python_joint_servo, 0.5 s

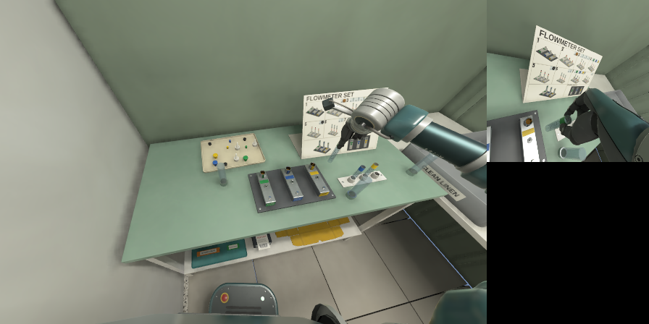R joints 88 70 -85 110 -126 82 -106, 555 -340 1078, 1 -1 -100, 84 -54 1, 4, tips 15 34 124, 16 61 125, 7 45 63, -10 43 55, -22 42 51. Torso joints 762. Base. Camera 130 -4 1478, 64 1 -77, 2 -100 0
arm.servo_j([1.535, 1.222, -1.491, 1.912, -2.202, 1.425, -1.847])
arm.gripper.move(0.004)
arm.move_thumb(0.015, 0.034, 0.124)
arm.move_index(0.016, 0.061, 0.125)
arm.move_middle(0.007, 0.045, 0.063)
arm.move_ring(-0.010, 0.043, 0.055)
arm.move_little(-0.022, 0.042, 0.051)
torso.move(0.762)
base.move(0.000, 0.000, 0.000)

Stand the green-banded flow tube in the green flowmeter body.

arm.servo_j([1.567, 0.956, -1.513, 2.012, -2.207, 1.649, -1.558])
arm.gripper.move(0.000)
arm.move_thumb(0.017, 0.047, 0.120)
arm.move_index(0.017, 0.049, 0.121)
arm.move_middle(0.007, 0.044, 0.063)
arm.move_ring(-0.010, 0.043, 0.056)
torso.move(0.759)
